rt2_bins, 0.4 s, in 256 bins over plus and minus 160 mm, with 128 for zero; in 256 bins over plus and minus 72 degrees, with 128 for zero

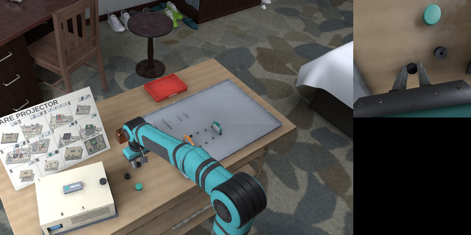R 559 -173 18, -1 0 -100, 32 95 0, 24. Camera -11 498 1216, 35 -60 -72, -83 -55 6

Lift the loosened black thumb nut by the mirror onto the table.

0 128 129 128 128 128 127 164
